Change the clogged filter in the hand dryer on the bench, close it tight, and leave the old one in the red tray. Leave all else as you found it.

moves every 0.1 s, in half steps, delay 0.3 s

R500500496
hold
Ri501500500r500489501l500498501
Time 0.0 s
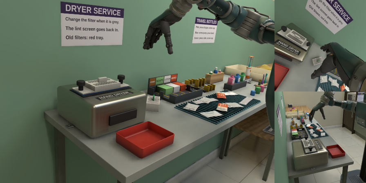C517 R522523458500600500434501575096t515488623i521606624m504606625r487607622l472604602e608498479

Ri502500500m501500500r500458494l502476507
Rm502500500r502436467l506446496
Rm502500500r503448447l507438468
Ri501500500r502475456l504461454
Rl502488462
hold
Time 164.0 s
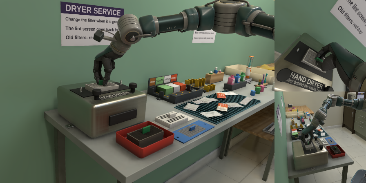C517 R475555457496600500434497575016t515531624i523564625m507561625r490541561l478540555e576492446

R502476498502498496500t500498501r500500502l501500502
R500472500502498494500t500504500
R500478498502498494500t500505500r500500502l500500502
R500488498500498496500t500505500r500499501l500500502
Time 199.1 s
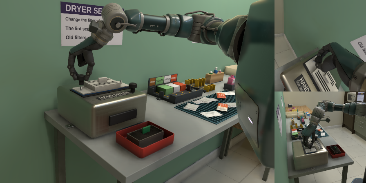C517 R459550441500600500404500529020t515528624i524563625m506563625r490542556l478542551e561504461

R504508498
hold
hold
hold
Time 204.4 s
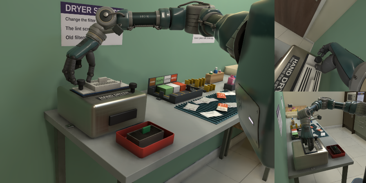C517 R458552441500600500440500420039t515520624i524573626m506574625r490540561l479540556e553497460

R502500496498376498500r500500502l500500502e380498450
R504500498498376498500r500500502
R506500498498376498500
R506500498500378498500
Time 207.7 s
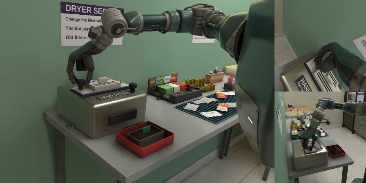C517 R458553442500600500405500530026t515525624i524566626m506567626r490540566l478539559e561498461

Rm500494500
Rt500502500i499496499m500499499
Rt500509498i499493498m500496497r500500498l500500499
Rt501516496i499489497m500493496r500500497l501500497
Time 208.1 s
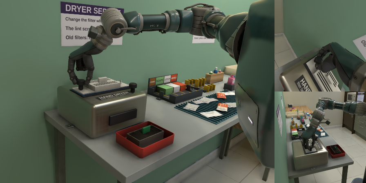C517 R458553442499600500405500530024t515524624i524564626m506561626r490540566l478539559e561498461

Rt502521494i498487496m500490495
R504498498500522500500t502519495r500500497
R504498498500564500500i498487496r500500497l500500498e464504496
R504498496500600500500m499491496l500500498
R504500496500616500500r500500497l500500498
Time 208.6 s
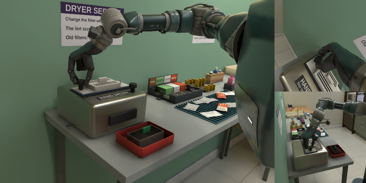C517 R458553442500600500408500539020t515527624i524563626m507560625r490540563l479539556e560498461

R504500496502622500500t502519495r500500497l501501498
R504500496502624500500e391470463
R502500496502624500500t503519495r500501497l500501498
R502500496502624500500e401476450
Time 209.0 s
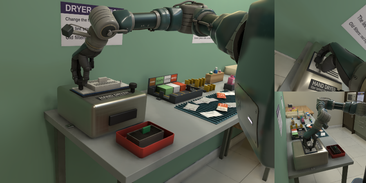C517 R459553441500600499464501593019t514527624i525562626m506560625r491540559l479540554e544495457

R504500496502624498500t505519495l500501498e408474446
R502500496502624498500e418470443
R502500496502624498500t506520494r499501499l500501499e430484448
R502500496502624500500e443494456
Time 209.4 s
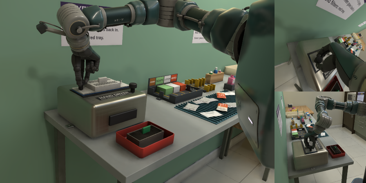C517 R459553441500600499537501593019t513526624i524561626m506560625r491541557l479541552e525490448

R500500498502624500500
R500500498502624500500m500492497r500502499e466520478
R500500498502624500500
R500500500502624500500
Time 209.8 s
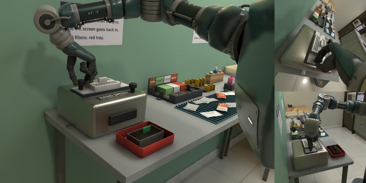C517 R459553440500600500594500533019t514527624i524562626m506560625r490541556l478542551e513488439

R500500500502624500500
R500500502502624502500
R500500502502624502500t507519494i497487495m499491496
R500500502502624502500
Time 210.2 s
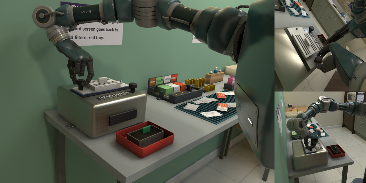C517 R458553440500600500587500451019t514527624i525562626m507561625r490543556l478542551e513493440

R502500504502626502500
R502500504502626502500e608498555
R504500504502624502500
R504500504504624502500
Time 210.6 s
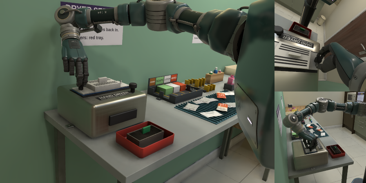C517 R457553440501600500521500402019t516527624i524563626m506560625r490543556l478542551e527495450

R504498502504620504500
R506498502502610504500e594500520
R506498500502598504500t503518495i497485495m500492497
R504498498500572502500
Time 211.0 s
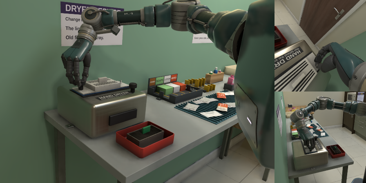C517 R457553441501600500441501420019t516527624i524563626m506560625r490543556l478542551e549494458

R504498498500536502500
hold
hold
Rt503518495m500493497
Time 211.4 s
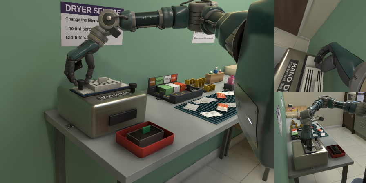C517 R458553442500600499409500458020t516527624i523563626m506560625r490543556l478542551e559494460

R504498498502498500500t501509498i499493498m500496499
R504498498502496500500t500499500i500501500m500501500
hold
Rt500498500i500502500m500502500
Rt500498500i500501500m500502500
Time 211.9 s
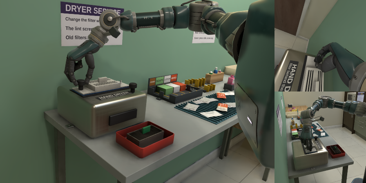C517 R458553442500600500410500457022t516526624i524565626m506561625r490543556l478542551e559494460

R502500498500492500500t500497500i500503500m500503500
R502500498500462500500t500494500i499509499m500511500r500499502l500500502e482522501
R502498498500430500500t499496500i500508499m500512499r500498506l500499504e456530499
R502500498498406498500t499498500i500505499m500508499r500498505
R500498494498392498500i501500500m500502500r500497505l501498506
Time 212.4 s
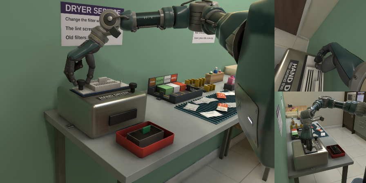C517 R458553442500600500412500453028t516523624i524568626m506565625r490543556l478542551e558495460

R500498494498382500500i500499500r500498504
R502498494498378500500
R504498496498376498500m500499500r500500502e382500450
R504498496498376498500l500499501
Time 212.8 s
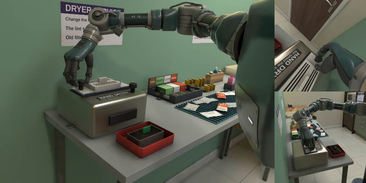C517 R458553441500600500459500409039t515520624i524574625m506574625r490540562l479540557e542498457

R504498496498376498500r500501501
R504498496500378498500r500501501e420496443
R506498498502378498500r500501501e436478448
R504496500502378500500e453460455
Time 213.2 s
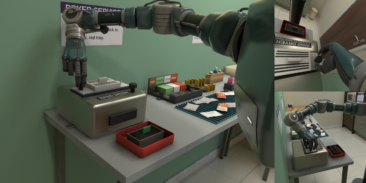C517 R458553441499600499542499409038t515520624i523573625m506573625r490539565l479539559e521498447

R504496500500378500500e474456468
R504496502500378500500
R504498502500378500500
R504498502500378500500
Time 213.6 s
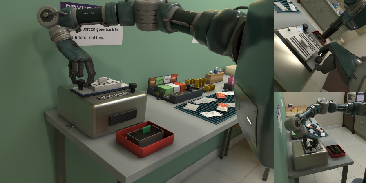C517 R458553440500600499598500482038t515520624i523573625m506573625r490540566l479539559e512491439

R504498500500378500500e535468518
R502498498500378500500
R502498498500378500500
R502498500498378500500
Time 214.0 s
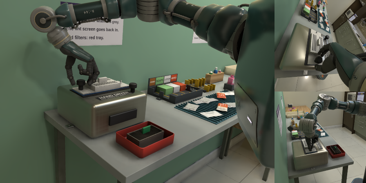C517 R459553441500600500578500562038t515520624i523573625m506573625r490540566l479539559e516485441

R502500500498378500500e588516554
R500498498500378500500e598536558
R500498498500380500500
R500498498500380500500e611556547
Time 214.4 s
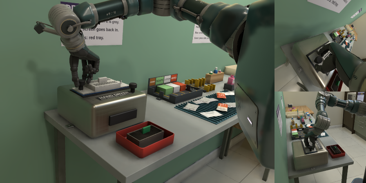C517 R459553441500600499504501600038t515520624i523573625m506573625r490540566l479539559e531483449

R500498498500382500500
R500500500500390500500
R498498498498402500500
R498496498498438502500
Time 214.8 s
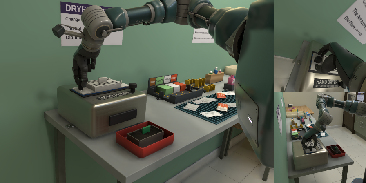C517 R459553441501600500436500577038t515520624i523573625m506573625r490540566l479539559e551493459

hold
R502500500500496500500
R502500500
hold
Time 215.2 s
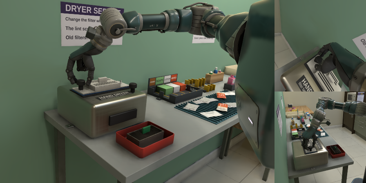C517 R458553441499600500405499530038t515520624i523573625m506573625r490540566l479539559e561498461

R502498498
Rt500504500i500496500m500495500
hold
Rt500504500i500496500
Rt500504500i500496500m500495500
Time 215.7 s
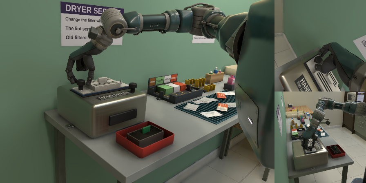C517 R458553442500600500405500530036t515521624i523573625m506572625r490540566l479539559e561498461

Ri500496500m500495500
Rt500501500i500496500
Rt500498500i500496500m500495500
Ri500495500m500495500
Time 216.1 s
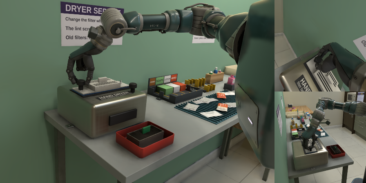C517 R458553442500600500405500530027t515525624i523568625m506567625r490540566l479539559e561498461

Ri500501500
Rt500502500i500499500m501500500
Rt501510498i499496498m500497498r500500499l500501499
Rt501516497i499492498m500494497r500500497l501500497
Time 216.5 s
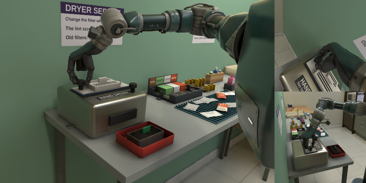C517 R458553442500600500405500530024t515524624i524564626m506561626r490540566l479539559e560498461

R502500496500524500500t501512497i499494498m500494497l501501497
R504500496500564500500t501512497i499493498r500500497e468504498
R504500496500598502500t501512497m500494498r500500497l501500498
R502500498500616502500t502514497i499491498m499492497l500500498
R502498496500622502500t502516495i499491497r500500497l500500498
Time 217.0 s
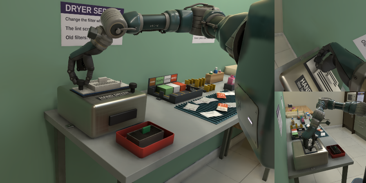C517 R459553442500600500408500540021t515527624i524564625m507561625r490540563l479539557e558497460

R502500496502624500500t503518495i499490497m499491496r500500497l500500498e389474463
R502500498502624500500i498491497l500501498
R502500496502624498500r500501498l500501498e399482451
R502502496502624498500t505519495m500492497l500501498e408468444
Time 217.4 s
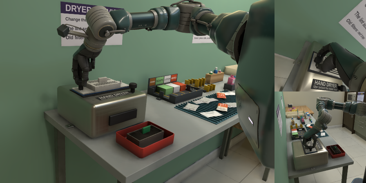C517 R459553441499600499464500593020t513527624i524563625m506560625r490540560l479540554e539494455

R502500498502624498500e418464441
R502500498502624500500r499501499l500501499e433484450
R502500498502624500500e445498458
R500500498502624500500
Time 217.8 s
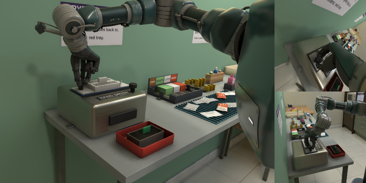C517 R459553441500600500546500589020t513527624i523563625m506560625r491541558l479541552e521488445

R500500498502624500500r500501499e466522478
R500500500502624500500
R500500500502626500500
R500500500502626502500t506518495r500501499e515522519
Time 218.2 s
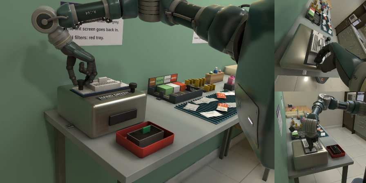C517 R459553440500600500597500524020t513527624i523563625m506561625r490542557l478541551e512490438

R502502502502624502500
R502500502502624502500
R502500502502624502500
R502500502502626502500
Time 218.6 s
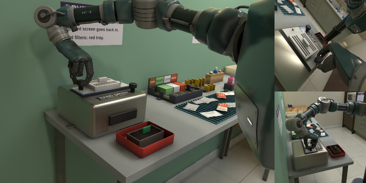C517 R458553440500600501575500434020t514527624i523563625m506561625r490543556l478542551e515493442

R502500504502626502500
R504500504502626502500
R504500504502624504500
R504500502502620504500e612502531
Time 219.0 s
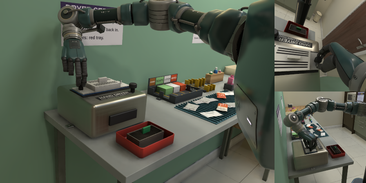C517 R457553440501600501510501400020t514527624i523563625m506561625r490543556l478542551e532494453

R504500500502610504500
R504500500502598502500
R504500498500570502500
R504498498500536502500e520494501
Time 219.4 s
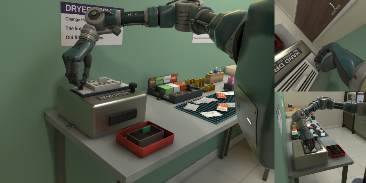C517 R457553441501600500433501426020t515528624i524564625m506561625r490543556l478542551e554494459

hold
hold
hold
R504500496500498500500t502512497i499492498m500494498
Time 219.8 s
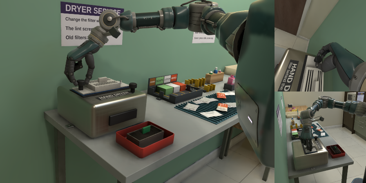C517 R458553442500600500409500458020t516528624i524564625m506561625r490543556l478542551e559493460

R504500496500496500500t501504499i500498499m500498499
Rt500499500i500501500m500501500
Rt500499500i500501500m500501500
Rt500498500i500502500m500502500
R502500496500494500500t500498500i500502500m500502500e498512502
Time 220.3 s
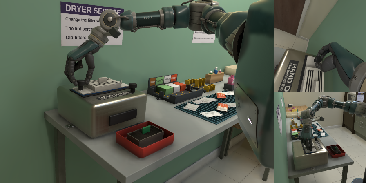C517 R458553442500600500410500457022t516526624i524566625m506562625r490543556l478542551e559493460

R502500498500462500500t500494500i500506500m500509500r500499502l500499501e480524501
R502498500500430500500t500494500i500506500m500512500r500498504e456530499
R500498498498406498500t500496500m500509500l501498505
R500498494498390498500t500499500m500503500r500499506l501499504
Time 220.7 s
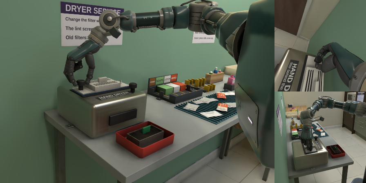C517 R458553442500600500414500449028t515524624i524568625m506565625r490543556l478541551e558495460

R500500494498380500500t499501500r500499505
R502500494498378500500r500499504l500500502
R504498496498378498500r500500502
R504496496498378498500r500500502l500500502e390498443
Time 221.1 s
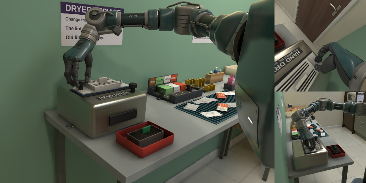C517 R458553441500600500470500405038t515520624i524573625m506573625r490541562l479540556e541498457

R504498496498378498500r500500502
R504498498500376498500l500500502
R506500498500376498500e434480446
R506498500502378500500e453458455
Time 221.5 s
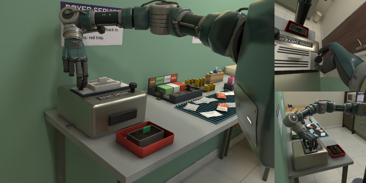C517 R458553440499600499551499414037t515521624i524573625m506573625r490540565l478540558e521498447

R506496500502378500500
R504494502500378500500e493464484
R504498502500378500500
R502498502500378500500
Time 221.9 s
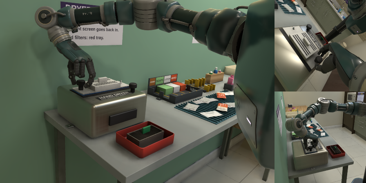C517 R459553440500600499598500482037t515521624i524573625m506573625r490540566l478539559e512492439

R502498500500378500500
R502496498498378500500e548472527
R502498498498378500500
R502498500500378500500
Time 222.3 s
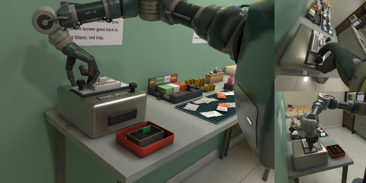C517 R459553441500600500578500562037t515521624i524573625m506573625r490540566l478540559e516486441

R502500500500378500500
R500498498500380500500e598536558
R500498498500380500500
R500498498498380500500
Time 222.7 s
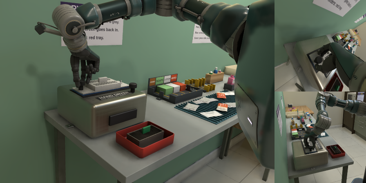C517 R459554441500600500504500600037t515521624i524573625m506573625r490540566l478540559e530483449

R500498498498382500500e607556537
R500498498500388500500
R500500500500402500500
R498498500500438502500
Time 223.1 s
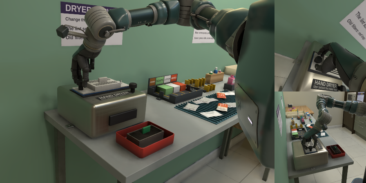C517 R459554441501600500428501570037t515521624i524573625m506573625r490540566l478540559e551492459

R500498500
hold
R502498498498500500500
hold
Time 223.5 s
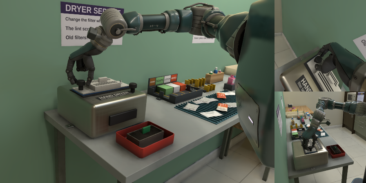C517 R458553442500600501405499530037t515521624i524573625m506573625r490540566l478540559e560498461

hold
R502500498
hold
hold
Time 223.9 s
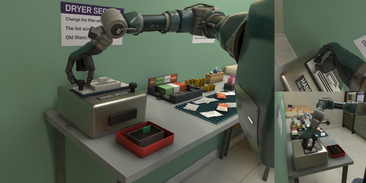C517 R458553442500600500405500530037t515521624i524573625m506573625r490540566l478540559e561498461

R502500496
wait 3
Rt500504500i500495500m500495500
hold
Rt500504500i500495500m500495500
Rt500504500i500495500m500495500
Ri500495500m500495500
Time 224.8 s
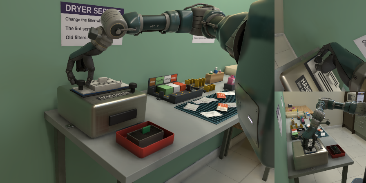C517 R458554441500600500405500530029t515524624i524569625m506569625r490540566l478540559e561498461

Rt500499500i500495500m500495500
Ri500497500m500495500
R502500498i499500500m500495500
Ri500501500m500495500
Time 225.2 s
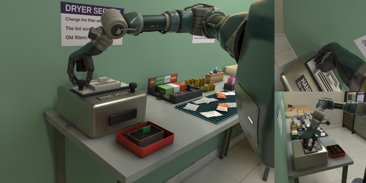C517 R458554442500600500405500530024t515524624i524564626m506563625r490540566l478540559e561498461

Rt501508499i499495499m500497499r500500499
Rt501515497i499491498m500494497r500500497l501500498
Rt502521495i498488497m500491495
R504500498500522500500t501516496i499491497m500492496r500500497l501501497
R504500498500562500500t501512497i499492498m500494497r500500497e464506496
R504500496500596500500t501513496i499491497m499493497r500500497l500500498
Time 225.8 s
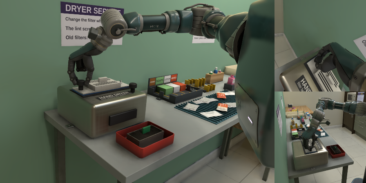C517 R458554442499600500405500531020t515527624i524563626m506561625r490540563l479540557e561498461

R504500496500614500500t502515496i498490497m499492496r500500497l500500498
R504500496502620500500t502518495m499491496r500500497l500500498
R502500496502622500500i498489496m500491496l500501498e387472461
R502500498502624500500t503518495r500501497l500501498
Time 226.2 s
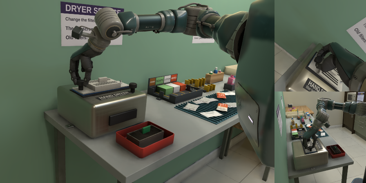C517 R459554441500600499435501576020t514527624i524563626m506561625r490540561l479540555e550497459

R502500498502624500500l500501498e399480451
R504500496502624498500e408472446
R502500496502624498500i498491497r499501499l500501499e418468443
R502500496502624498500e430478446
